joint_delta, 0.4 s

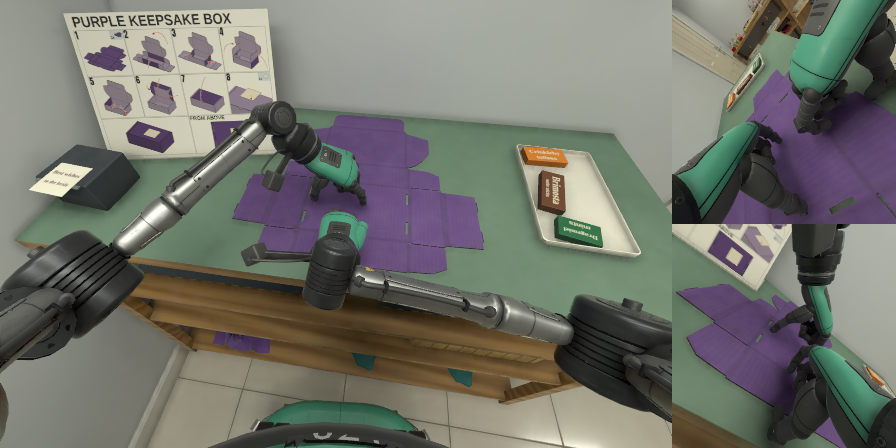R joints 45 21 -77 116 -5 -97 82, 415 26 4, 20 0 -98, 97 -10 20, 33, tips 16 14 108, 16 80 109, 6 43 75, -9 40 66, -21 39 60. L joints 52 21 -46 79 72 -74 -63, 534 21 15, 18 -1 -98, 10 100 0, 62, tips 15 6 125, 14 -99 125, 6 -44 74, -10 -40 66, -22 -39 60. Torso joints 274. Base. Head 3 47. Camera 116 5 470, 61 3 -79, 5 -100 0

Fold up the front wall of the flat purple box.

R507500509493507505492499t500501501m500500500r500501500l500500500 L494496488488490504493485t500497500i506502502m500500500r500500500l500500500 B500500500 E501500
